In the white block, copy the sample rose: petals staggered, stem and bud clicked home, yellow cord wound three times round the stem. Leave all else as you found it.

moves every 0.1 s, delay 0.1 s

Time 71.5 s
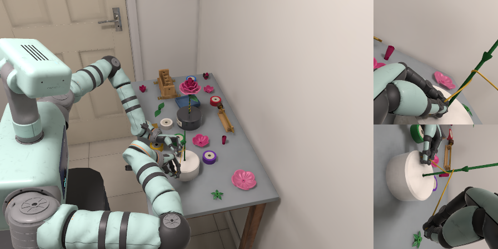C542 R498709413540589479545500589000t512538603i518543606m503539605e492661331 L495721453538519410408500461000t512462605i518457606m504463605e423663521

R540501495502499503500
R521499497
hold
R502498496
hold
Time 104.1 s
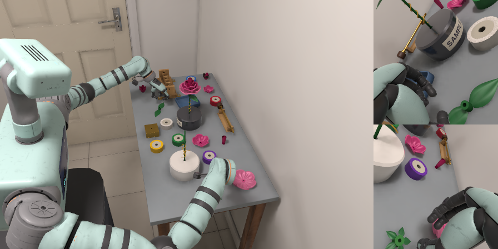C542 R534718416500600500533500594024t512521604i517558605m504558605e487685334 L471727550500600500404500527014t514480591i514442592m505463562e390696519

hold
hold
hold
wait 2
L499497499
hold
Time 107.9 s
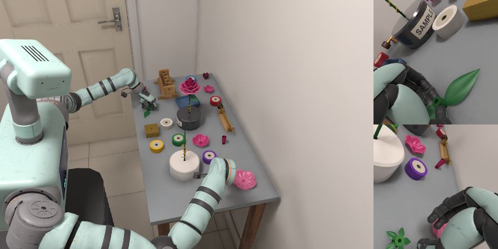C542 R534718416500600500533500594024t512521604i517558605m504558605e487685334 L457740545500600500402500522003t515473590i516453592m505463559e375704513

Li500502499
L499496499m500500499
L499484499
L500471497
L504462490
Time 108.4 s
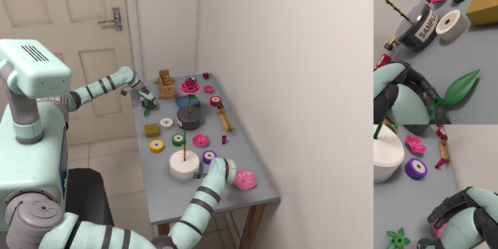C542 R534718416500600500533500594024t512521604i517558605m504558605e487685334 L458734544500600500402500522003t515473590i515453592m505463557e374701515

L510458481
L516462470500499500500e506486509
L520469462e510490507
L522473459499499500500e513490507
L523474459499498499500
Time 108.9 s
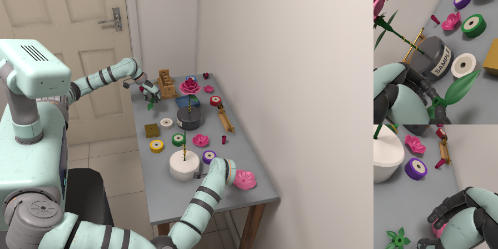C542 R534718416500600500533500594024t512521604i517558605m504558605e487685334 L467715528499600500402499520002t515473590i515453592m505463557e377693520

L523474459
L523474458
L523474458500499500500e529485508
L522474458500498500500e533486506
L523473458e536486504
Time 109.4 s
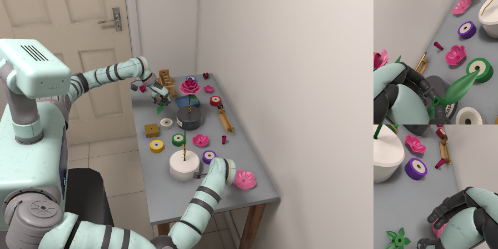C542 R534718416500600500533500594024t512521604i517558605m504558605e487685334 L479702505499600501401499517002t515473590i515453592m505463557e390684524

L523473458499499499500
L523473458499499499500
L523473458499499499500
L523473458499499499500e547488491
L523474458499499499500t500498500i500503499e548490487
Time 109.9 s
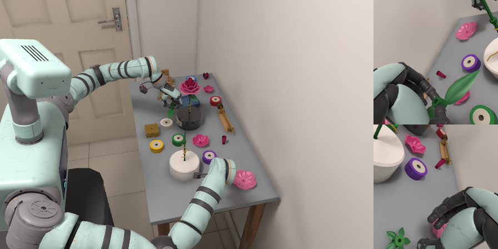C542 R534718416500600500533500594024t512521604i517558605m504558605e487685334 L492689483499600500401499515002t515473590i515453592m505463557e413674523

L523474458500499499500e548487483
L523473457500499499500e547485480
L522473457500499499500e546484476
L521474459500499499500
L518478466499499499500
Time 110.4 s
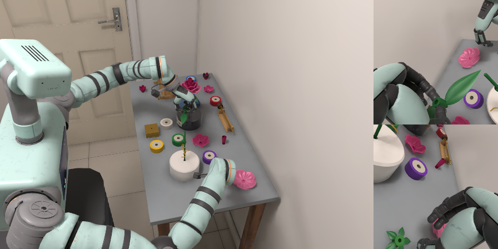C542 R534718416500600500533500594024t512521604i517558605m504558605e487685334 L505675460500600501401500512002t515473591i515453592m505463557e438665512

L513484474
L508489483
L504492490500499499500
L501495495
hold
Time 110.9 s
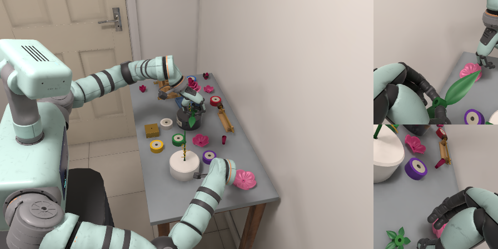C542 R534718416500600500533500594024t512521604i517558605m504558605e487685334 L510670451500600500401500511002t515473591i515453592m505463557e445660506

hold
hold
hold
L499499500
hold
L498499500
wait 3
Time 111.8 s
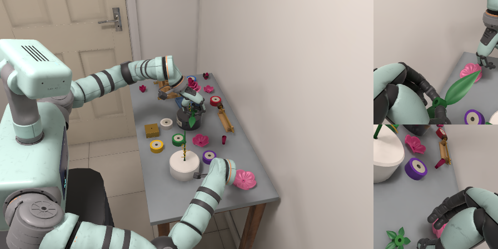C542 R534718416500600500533500594024t512521604i517558605m504558605e487685334 L510670452500600500401500511002t515473591i515453592m505463557e445661506

L486516493499500497500
L475533488499500494500e485532509
L479531491499501495500
L490521495499501497500
L497512497500503499500
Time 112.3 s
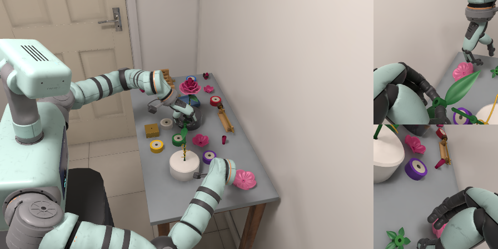C542 R534718416500600500533500594024t512521604i517558605m504558605e487685334 L502683448508600498401508512002t515473591i515453592m505463557e439672509

L499505499500507500500
L500501499500512501500
L499499499500516501500
L499499499500518500500
L499500499500518500500
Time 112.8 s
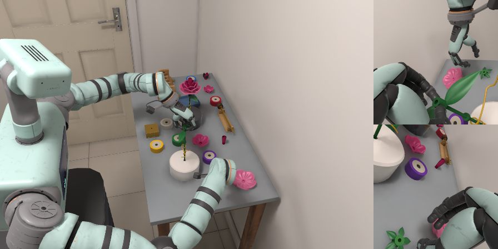C542 R534718416500600500533500594024t512521604i517558605m504558605e487685334 L502685448507600497407507535002t515473591i515453592m505463557e437676509

L500500499500518500500
L500500498500517500500e501511496
L499500498500515500500
L499501499500511500500
L499501499500506500500
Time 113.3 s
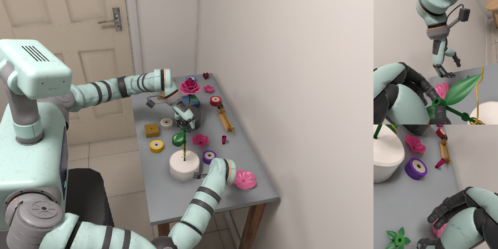C542 R534718416500600500533500594024t512521604i517558605m504558605e487685334 L503686447505600495421507561002t515473591i515453592m505463557e437680508

L499500499500502500500
hold
hold
L498512500
L498525500
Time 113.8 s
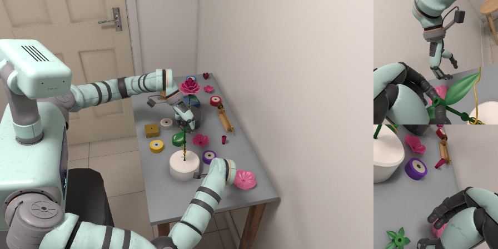C542 R534718416500600500533500594024t512521604i517558605m504558605e487685334 L503688447505600495422507562002t514472590i515453592m505463557e436682508

L499528499
L499523499t501499500
L498513500t500499500i500501500
Lt500501500i500499500e499507496
Lt500502500i500499500
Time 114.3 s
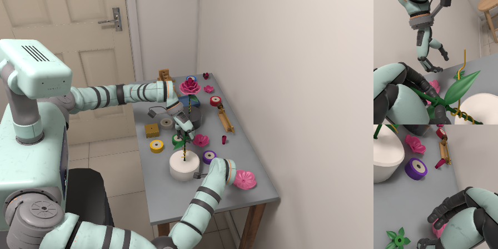C542 R534718416500600500533500594024t512521604i517558605m504558605e487685334 L503698448505600495422507562002t514472590i515452592m505463557e433689507

L499499499t500503500i500498500
Lt500503500i500498500
Lt500506500i499493499m500500501
Lt500507500i499490499m500500503
Lt500504500m500500504
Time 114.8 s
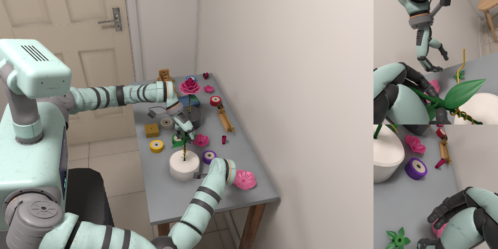C542 R534718416500600500533500594024t512521604i517558605m504558605e487685334 L503699448505600495422507562012t514479590i515445592m505463558e433689507

hold
Lm500500502
hold
Lm500500501
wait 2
Rt500499500i500502500
Rt500493502i499509502m500493495
Rt500482502i498520501m501482481
Rt500474500i496526499m501480468
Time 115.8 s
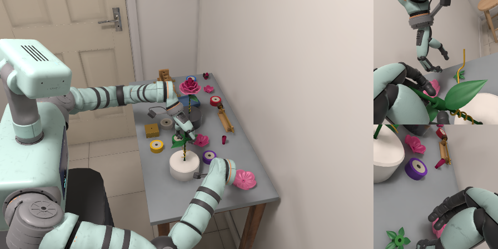C542 R534718416500600500533500594031t512514606i517567607m503549599e487685334 L503698447505600495422507562016t514480590i514441591m505463562e433689507

Rt500476497i496522496m502489467
Rt501484497m501496480
Rm500499491
Rm500499495
Rm500500496
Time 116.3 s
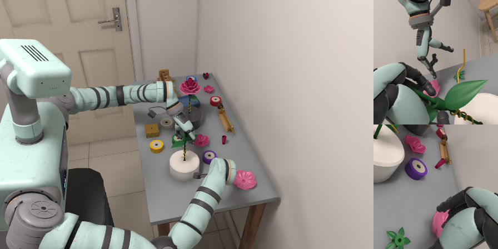C542 R534718416500600500533500594058t513490603i513586605m505536565e487685334 L503698447505600495422507562016t514480590i514441591m505463562e433689507

R499508499t500507501i500495499 L499492499
R499527498499501500500t500510499i500489492 L499480499
R498529498t499512494i500488490 L499468500
R498514498500501500500t499512488i500489487 L499457500
Rt500511488i500497494 L498453502500499500500
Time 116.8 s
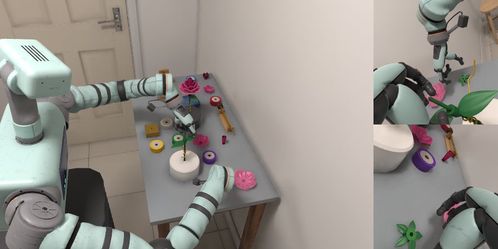C542 R534728415500600499534501594038t513503599i513571595m505537563e485689334 L503686448505600495422507562016t514480590i514441591m505463562e437680508

Rt500505493i500496496 L495453508500497500500e507469505
Rt500504496 L491462519500492501500
Rt500501501m500500499 L487475530500488502500
Rt500499500 L484484537501485502500
Rt500501500i500498500 L482489539501484502500
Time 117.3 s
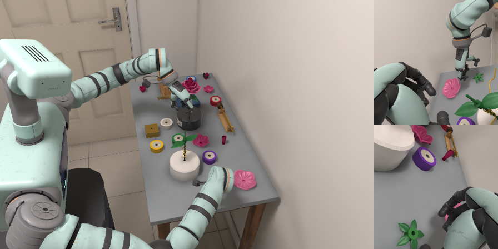C542 R534728415500600500534500594030t513510592i513568591m505537562e485690334 L498669460504600496412505547016t514480590i514441591m505463562e431665516

Rt500503499i500496499m500500498 L482491539501484502500e470488517
Rt500500499i500499500m500500501 L483491539502484502500e471488514
Rt500500499i500502500m500500501 L484491539502484502500e471485512
L483491539501484502500e469485511
L485492534501486502500
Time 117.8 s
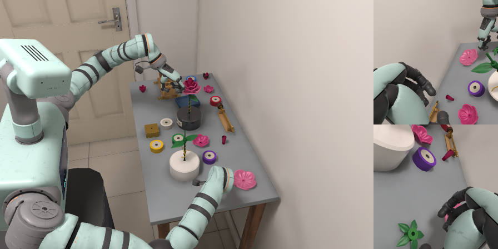C542 R534728415500600500534500594028t513511591i513567591m505537563e485690334 L489665483502600498402502519016t514480590i514441591m505463562e412657525

L488493527501489502500
L491495519501492501500
L494496511501495501500
L496497506501497501500
hold
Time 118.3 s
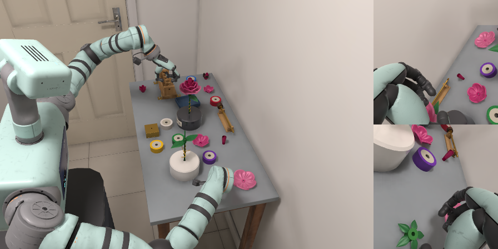C542 R534728415500600500534500594029t513511591i513568591m505537563e485690334 L485663493500600499400500505016t514480590i514441591m505463562e404652527

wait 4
L499498498
hold
hold
hold
R500515499
R501529500501499500500
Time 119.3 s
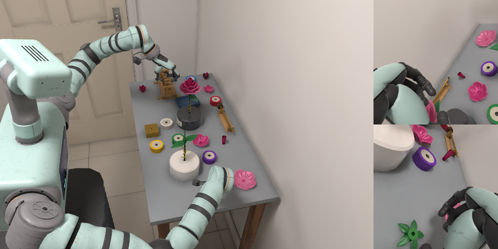C542 R534731415500600499534501594029t513511591i513568591m505537563e484691335 L484663493500600500400500505016t514480590i514441591m505463562e404652527

R501528500
R500520499
R499509499 L499498498
hold
hold
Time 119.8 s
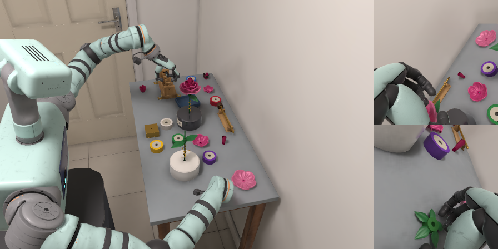C542 R535740416500600500533500594029t513511591i513568591m505537563e482695337 L485663493499600500400499505016t514480590i514441591m505463562e404652527

R499499499t500502500i500497500
Rt501505500i501495500
hold
Rt501504500i501495500
Rt500503500i500495500
Ri500495500
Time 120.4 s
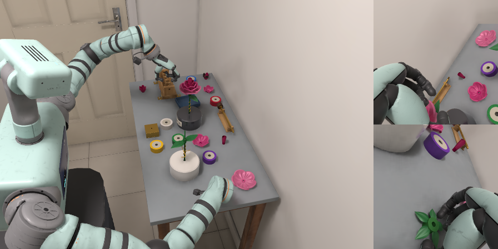C542 R535741416500600500533500594020t514516591i514561591m505537563e482695337 L485663493499600500400499505016t514480590i514441591m505463562e404652527

Ri500495500
Rt500502500i500495501
Rt501504500i501496501
Rt501504500i501495500
R499499498t500501500i500497500
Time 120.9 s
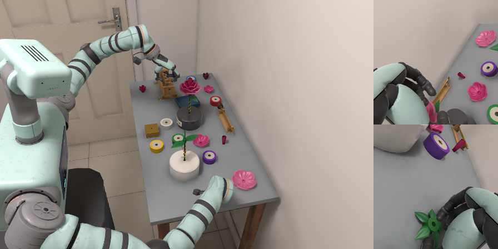C542 R535740416500600500533500594014t514519591i515555592m505537563e482695337 L485663493499600500400500505016t514480590i514441591m505463562e404652527

Rt500501499i500498499m500500499
Rt500502499i500498499m500500497
Rt500504499i500496499
Rm500500497
Rt500503499i500497499m500500497
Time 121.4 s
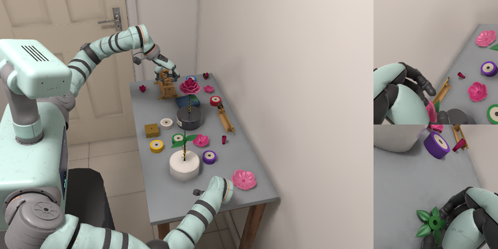C542 R535741416500600500534500594010t514522590i515552591m505537560e482695336 L485663493499600500400499505016t514480590i514441591m505463562e404652527

Ri500497499
R499496499t500502500m500500498
R499485499
R499471499
R498459500500501500500
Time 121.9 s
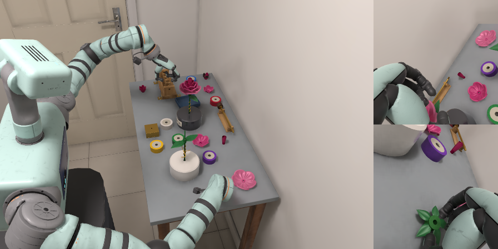C542 R535735416500600500534500594008t514523591i515552591m505537557e483693335 L485663493499600500400499505016t514480590i514441591m505463562e404652527

R497450503
R494449508500501500500
R489450514500502500500
R485453520500502500500
R483456524500502500500
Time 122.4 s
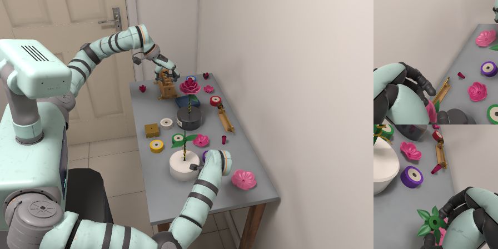C542 R530708422501600500536500593008t514523591i515552591m505537557e489680337 L485663493499600500400499505016t514480590i514441591m505463562e404652527

R481459527500503501500
R480461528500503501500
R479461529500502500500i500498500
R479461529500502500500
R479461529500502500500
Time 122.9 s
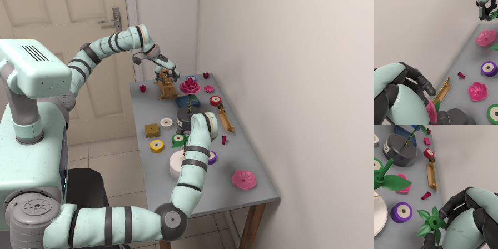C542 R520687438500600499541501591008t514523591i515552592m505537557e491666350 L485663493499600500400499505016t514480590i514441591m505463562e404652527

R480462528501502500500
R483468523501502500500
R487476517
R491483510501501500500
R494489505
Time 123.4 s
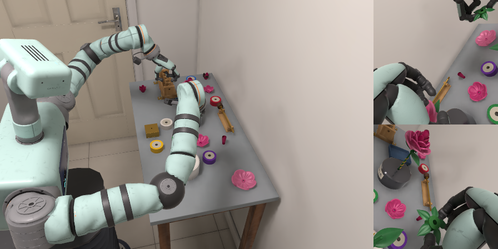C542 R512672451499600500544500590008t514523591i515552592m505537557e489654362 L484663493499600500400499505016t514480590i514441591m505463562e404652527

R497494501500501499500
hold
R499499499
hold
R497500498t501502499i501496499
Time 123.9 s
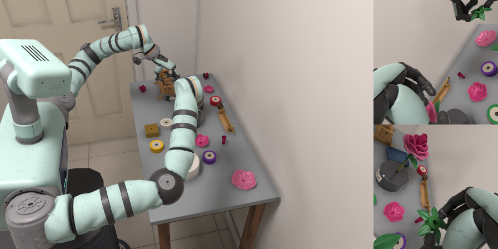C542 R512671451500600500545500589008t514523591i515552592m505537557e489653362 L485663493499600500400499505016t514480590i514441591m505463562e404652527

R489510493497500502500
R482520488494500505500
R481524487494500505500
R484522489495500504500
R490517493497500503500
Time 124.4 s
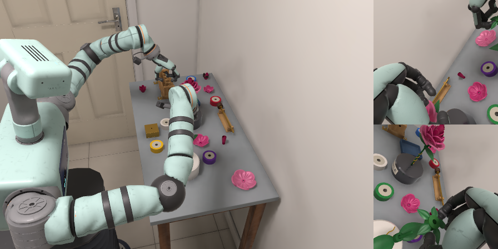C542 R504682447494599492545510589007t515524591i515551592m505537557e490658359 L485663493499600500400499505016t514480590i514441591m505463562e404652527

R495511497
R498506498500503501500
R499503498500507500500
R499501498500511500500
R499499498500516500500
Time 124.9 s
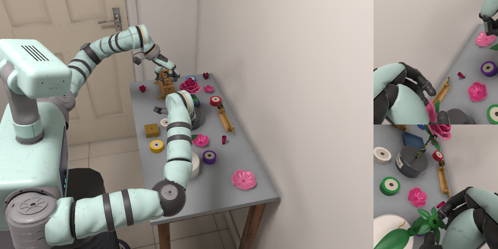C542 R503686446491599492553512584007t515524591i515551592m505537557e490659358 L485663493499600500400499505016t514480590i514441591m505463562e404652527

R499499498500518500500
R498499498500518500500
R498499498500518500500
R498500498500517500500
R498501498500515500500
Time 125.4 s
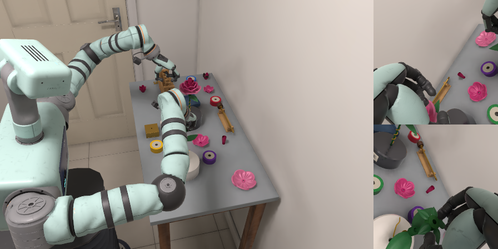C542 R502687446489599495578512561007t515524591i515551592m505537557e490654360 L485663493499600500400499505016t514480590i514441591m505463562e404652527

R498501498500512500500
hold
R499499499
hold
hold
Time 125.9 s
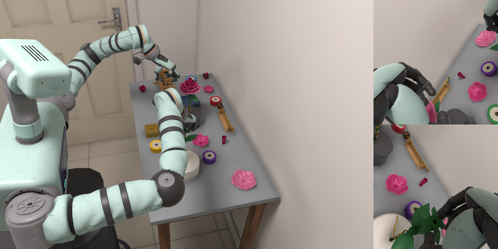C542 R502687446488599496584512552007t515524590i515551592m505537557e489653361 L485663493499600500400499505016t514480590i514441591m505463562e404652527

R499508499
R499518499
R499519499
R499515499t499501500i500498499
R499508499t499500500i500499500
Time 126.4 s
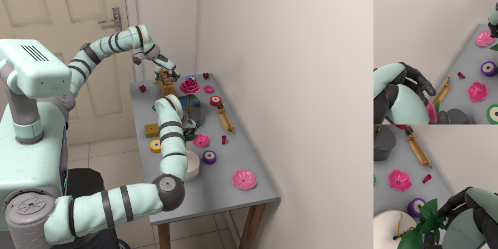C542 R502695446488599496584512553007t515524591i515551592m505537557e489658360 L485663493499600500400499505016t514480590i514441591m505463562e404652527

Rt500499500i500501500
R499500498500501500500t501498500
Rt501498500i500503500
R499499499t500497500i500503500
Rt499494500i499509501m500500501
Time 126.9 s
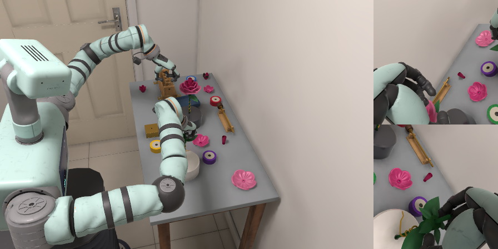C542 R502696445488599496585512552010t515521591i515553591m505537557e489658360 L485663493499600500400499505016t514480590i514441591m505463562e404652527

Rt498491501i498512500m500500503
Rt499495500i498509500m500500504
Rm500500504
hold
Rm500500502
hold
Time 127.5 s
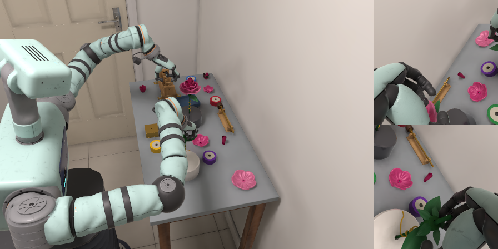C542 R502696446488599496585512552023t514515591i513564592m505537562e489658360 L485663493499600500400499505016t514480590i514441591m505463562e404652527

hold
R499480499
R499461499
R499454498
R499454498
R499454499e495477507
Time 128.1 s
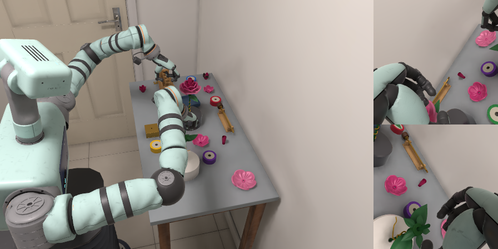C542 R502681445488599496585512552023t514515591i513564592m505537562e489647361 L485663493499600500400500505016t514480590i514441591m505463562e404652527

R499457499
R499474498
R499491498 L499499499
hold
hold
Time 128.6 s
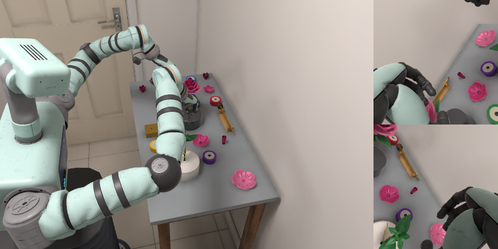C542 R502667445488599496585512552023t514515591i513564592m505537562e487641362 L484663493499600500400499505016t514480590i514441591m505463562e404652527

hold
Rt500497504i500506503m500501504
Rt500485510i500521505m499510520
Rt500472509i503536501m498539534
Rt499462498i504536496m498566525
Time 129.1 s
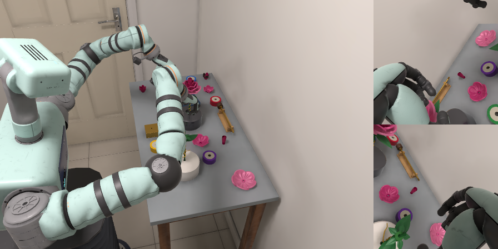C542 R502667445488599496585512552051t514501600i513584597m504546583e487641362 L484663493499600500400499505016t514480590i514441591m505463562e404652527

Rt498467489i504523494m499564508
Rt499480488i503513495m500541494
hold
hold
B501501500
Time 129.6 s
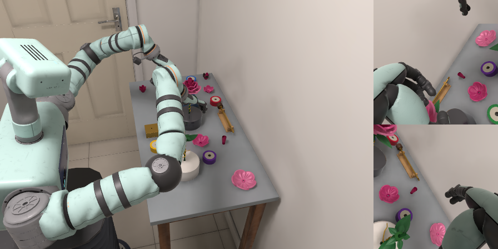C542 R502667445488599496585512552080t513469589i518610590m503610591e487641362 L485663493499600500400499505016t514480590i514441591m505463562e404652527

B506507500
B515517500
R501500503 B525527500
B532535500
B535538500
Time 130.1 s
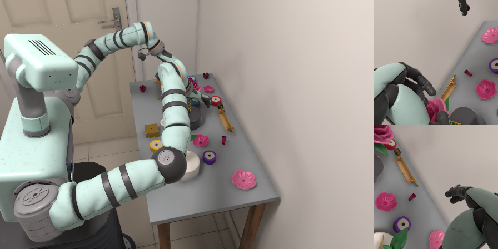C542 R509667458488599496585512552080t513469589i518610590m503610591e495641376 L492663505499600500400499505016t514480590i514441591m505463562e412652540

B534537500
B529531501
B520521500
B509510500
hold
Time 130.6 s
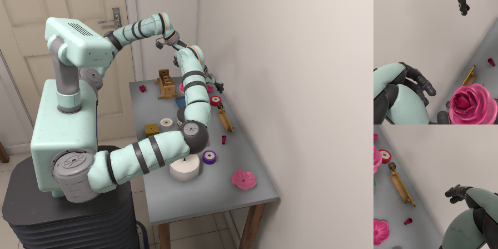C542 R520667476488599496585512552080t513469589i518610590m503611591e505640391 L502664523499600499400499505016t514480590i514441591m505463562e421651556

hold
hold
hold
hold
hold
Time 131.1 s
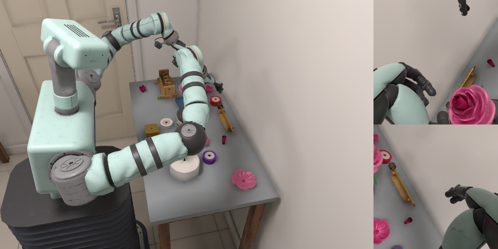C542 R519667475488599496585512552080t513469589i518610590m503611591e504641392 L502663523499600500400499505016t514480590i514441591m505463562e421652556

hold
hold
hold
hold
hold
